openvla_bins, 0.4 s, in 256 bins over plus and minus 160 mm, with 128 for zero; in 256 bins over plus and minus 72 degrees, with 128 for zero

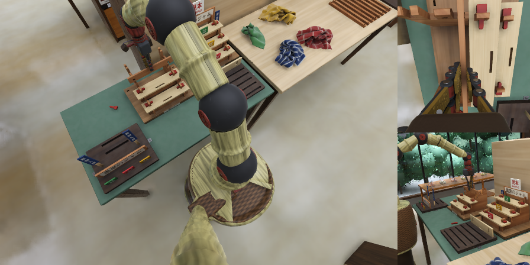R -270 -365 918, 0 36 93, 57 77 -29, 9. Base. Camera 911, 0 -36 -93

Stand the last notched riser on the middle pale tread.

128 131 133 126 128 128 0 128 128 128
